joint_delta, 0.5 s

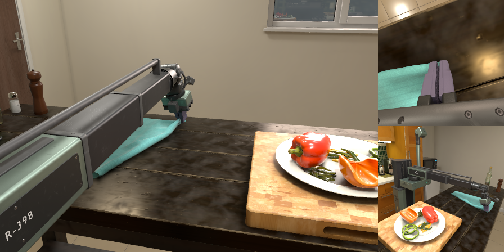R joints 0 234 231 -7 -71 10, 975 -20 30, 33 -12 -94, -16 -99 7, 2. Torso joints 671. Base. Camera -111 -317 453, 90 22 -38, 24 -97 -1

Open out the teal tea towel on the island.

R441494494264487599501 B500500500
